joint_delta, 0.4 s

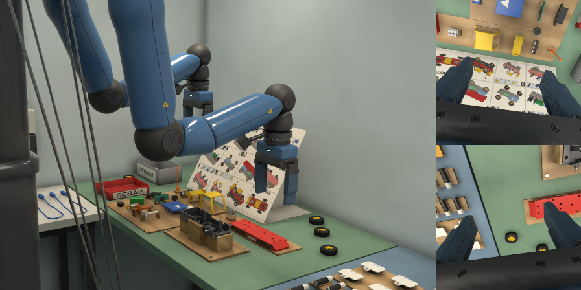R joints -2 2 104 0 -106 2, 445 -203 180, 0 0 -100, 0 100 0, 94. L joints 4 16 98 0 -114 -4, 519 251 243, 0 0 -100, 0 100 0, 94. Torso joints 831. Base. Camera -414 -1190 595, 56 80 -23, 82 -57 2

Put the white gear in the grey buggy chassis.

R497499501499500503500 L503499501501501498500 B501499500
